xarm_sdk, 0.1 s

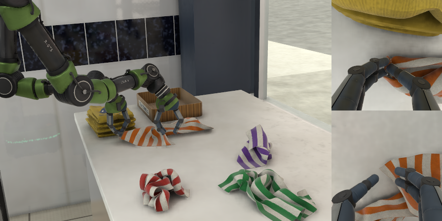R 592 13 62, 2 0 -100, -88 48 -2, 29, tips 0 -24 145, 12 23 147, -12 23 147. L 415 133 44, 5 0 -100, 99 15 5, 0, tips 0 8 145, 12 -4 146, -12 -5 147. Base. Camera 132 -1485 644, 27 91 -30, 95 -30 -5
right.set_servo_cartesian([592.2, 12.6, 61.9, -179.1, 0.5, -118.5])
right.set_gripper_position(197)
right.move_thumb(0.0, -23.5, 145.3)
right.move_index(11.5, 22.9, 146.7)
right.move_middle(-11.5, 22.6, 146.7)
left.set_servo_cartesian([415.3, 132.6, 44.1, 176.9, 0.3, 98.4])
left.set_gripper_position(0)
left.move_thumb(0.0, 7.6, 144.7)
left.move_index(11.5, -3.7, 146.2)
left.move_middle(-11.5, -5.1, 146.6)
base.move(0.0, 0.0, 0.0)

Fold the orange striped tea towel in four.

right.set_servo_cartesian([585.9, 20.4, 47.0, -179.4, 0.4, -119.2])
right.set_gripper_position(199)
right.move_thumb(0.0, -23.8, 145.4)
right.move_index(11.5, 22.4, 146.2)
right.move_middle(-11.5, 22.4, 146.3)
left.set_servo_cartesian([415.4, 132.5, 44.1, 176.9, 0.3, 98.4])
left.move_thumb(0.0, -15.9, 131.0)
left.move_index(11.5, 14.2, 136.3)
left.move_middle(-11.5, 13.6, 136.5)
